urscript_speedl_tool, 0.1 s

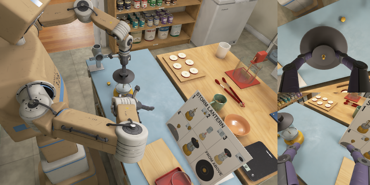R 74 800 657, 43 65 63, 83 0 -56, 118, tips 0 -68 146, 0 67 146. L -27 843 909, 0 100 0, -8 0 100, 54, tips 0 35 146, 0 -35 146. Base. Camera 1059, 6 74 67, 100 -8 0

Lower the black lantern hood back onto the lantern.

speedl(in_tool([0.000, 0.000, 0.000, 0.00, 0.00, 0.00]), a=5) # right
rq_move(15) # right
set_thumb([0.000, 0.000, 0.000]) # right
set_index([0.000, 0.000, 0.000]) # right
speedl(in_tool([-0.008, -0.002, -0.078, 0.00, 0.00, 0.00]), a=5) # left
rq_move(135) # left
set_thumb([0.000, 0.010, 0.000]) # left
set_index([0.000, 0.000, 0.000]) # left
set_base([0.000, 0.000, 0.00])
